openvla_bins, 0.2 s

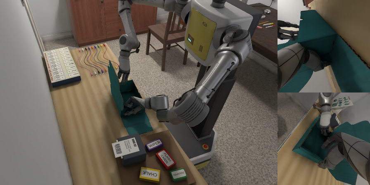R -109 -84 1247, -36 67 65, 19 74 -65, 51, tips 13 17 134, 25 84 136, 7 85 135, -11 44 72. L -82 118 1155, -79 61 4, 45 62 -64, 0, tips 17 -42 133, 26 -57 134, 6 -55 134, -11 -46 60. Base. Camera 911, 3 -72 -69

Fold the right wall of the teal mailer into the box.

126 140 143 130 119 126 126 128 128 128 128 128 128 128 128 128 128 128 128 128 128 128 128 128 128 0 128 128 128 128 128 128 128 128 128 128 128 128 128 128 128
